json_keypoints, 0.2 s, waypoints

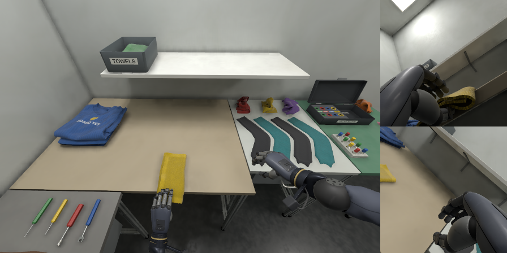R 439 -266 162, 38 17 -91, 83 38 42, 26, tips 15 26 125, 21 67 125, 4 67 125, -13 68 121, -28 70 109. L 397 86 13, 96 -9 -27, -27 3 -96, 26, tips 15 -25 125, 21 -66 125, 4 -65 125, -12 -67 121, -28 -62 109. Base. Head 0 43. Camera 133 0 665, 73 0 -68, 0 -100 0
{"right": {"points": [393.1, -287.1, 270.7, 419.7, -274.9, 152.1, 457.8, -257.4, 171.4], "thumb": [15.1, 26.0, 124.5], "index": [21.2, 67.1, 125.2], "middle": [4.0, 67.3, 125.2], "ring": [-12.7, 67.9, 121.4], "little": [-27.6, 69.8, 109.1]}, "left": {"points": [282.1, 96.5, 45.9, 391.0, 86.6, -8.5, 403.3, 85.2, 35.4], "thumb": [15.2, -24.8, 124.7], "index": [20.9, -65.8, 125.2], "middle": [4.4, -64.8, 125.2], "ring": [-12.4, -66.9, 121.3], "little": [-27.8, -62.0, 109.1]}, "base": [0.0, 0.0, 0.000], "head": [-0.001, 0.749]}

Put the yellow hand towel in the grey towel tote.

{"right": {"points": [395.0, -287.8, 271.3, 420.0, -275.9, 152.2, 458.7, -258.2, 171.2], "thumb": [15.4, 26.1, 124.4], "index": [20.6, 67.8, 125.0], "ring": [-12.8, 67.9, 121.4], "little": [-28.6, 68.8, 110.1]}, "left": {"points": [282.4, 96.8, 44.9, 392.1, 86.5, -6.1, 402.2, 85.3, 29.0], "thumb": [15.2, -30.8, 124.7], "index": [20.9, -61.9, 125.2], "middle": [4.4, -59.8, 125.2], "ring": [-12.4, -62.9, 121.3], "little": [-27.8, -56.9, 109.1]}, "base": [-0.7, 0.0, 0.000], "head": [0.001, 0.750]}
